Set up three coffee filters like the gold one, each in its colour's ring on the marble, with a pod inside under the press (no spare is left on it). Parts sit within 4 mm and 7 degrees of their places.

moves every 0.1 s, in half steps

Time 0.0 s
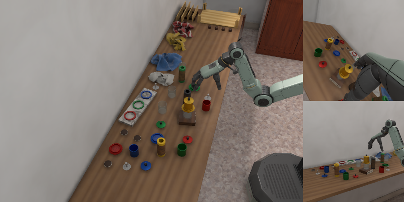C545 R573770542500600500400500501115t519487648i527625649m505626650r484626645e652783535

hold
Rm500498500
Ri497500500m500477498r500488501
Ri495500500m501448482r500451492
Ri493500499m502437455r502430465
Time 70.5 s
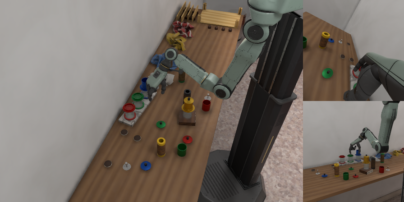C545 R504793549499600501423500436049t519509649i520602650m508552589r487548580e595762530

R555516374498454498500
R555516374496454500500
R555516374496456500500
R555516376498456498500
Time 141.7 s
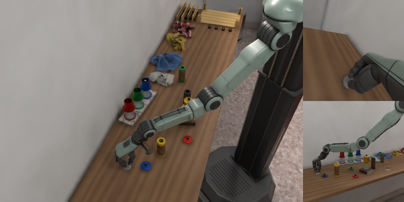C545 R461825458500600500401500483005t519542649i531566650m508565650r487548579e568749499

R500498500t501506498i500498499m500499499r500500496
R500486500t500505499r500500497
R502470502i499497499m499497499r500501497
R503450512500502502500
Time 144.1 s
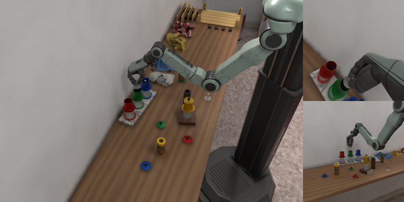C545 R474780569498600500402498517003t519543649i531566650m508565649r487550571e580760544

R500524504t500505499
R500512500502502502500
R502506498
hold
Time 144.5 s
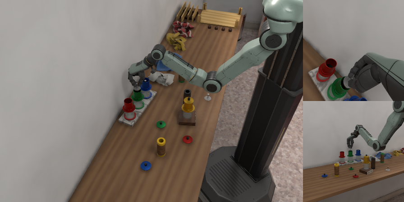C545 R474784569497600501402497518003t519543649i530566650m508565650r487550571e581762543

hold
hold
hold
hold
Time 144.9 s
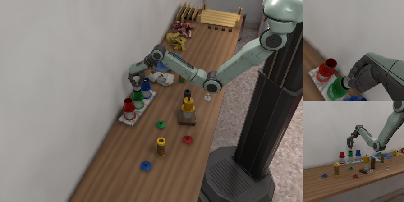C545 R474784569497600501402497518003t519543649i530566650m508565650r487550571e581762543

R500506500
R500512500
R500518498
R500522498
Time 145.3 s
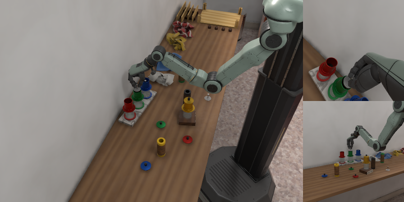C545 R474786569497600501402497518003t519543649i530566650m508565650r487550571e582762543

R500522500
R500518500
R500514500
R500510500
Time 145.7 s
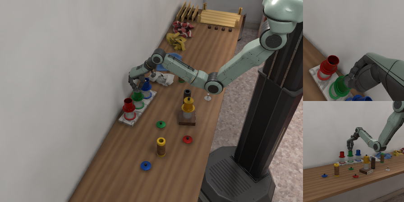C545 R474791569497600501402497518003t519543649i530566650m508565650r487550571e583763542

R500506500
hold
hold
hold
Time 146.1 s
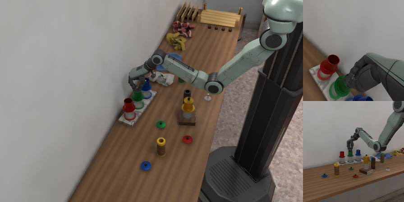C545 R474791569497600501402497518003t519543649i530566650m508565650r487550571e583763542

Rt500503499i500498499m500499500
R500498500500498500500t501500500i500499500m500499500
Rt500499500i500501500m500501500
Rt500499500
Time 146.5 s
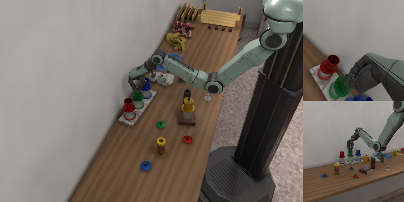C545 R474791569497600501402497517005t519542649i531567650m508566650r487550571e583763542

Rt500499500i500501500m500502500
R500498500t500499500i500502500m500502500
R502486500498500498500t500496500i500506500m500506500
R506472501t500493500i500509500m500509500r500499504
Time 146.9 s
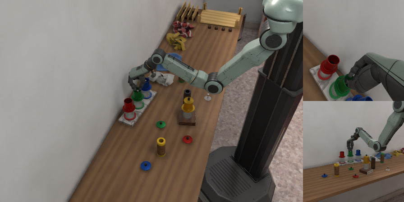C545 R474790569498600500402498517010t519540649i531569650m508569650r487550571e583763543

R526462503500502500500t500491500i500511500m500511500r500499506
R552462506m500508500r500499506
R581474512r500499504
R605488515
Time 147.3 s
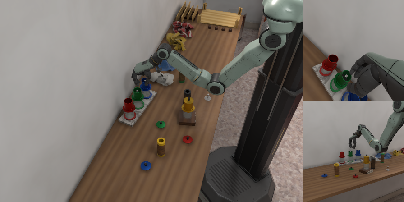C545 R484783571497600500402497518029t519532649i531580650m508580650r487549578e588766543

R623504519
R629516519498498496500r500500501
R631522518
R631524518
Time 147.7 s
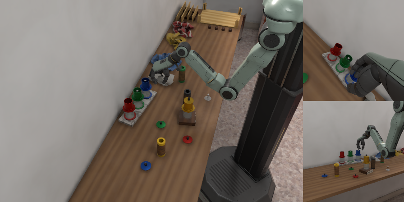C545 R512785575497600500402497518030t519531649i531580650m508580650r487548580e608774540

R633524518
R633524520
R631524520
R631526518
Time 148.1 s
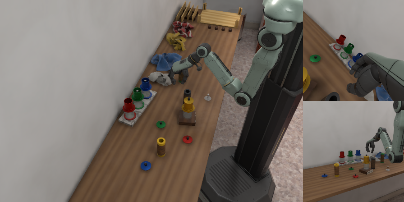C545 R540790579497600500402497517030t519531649i531580650m508580650r487548580e628778531

R623526517500500496500
R617526516
R609530515
R603536514
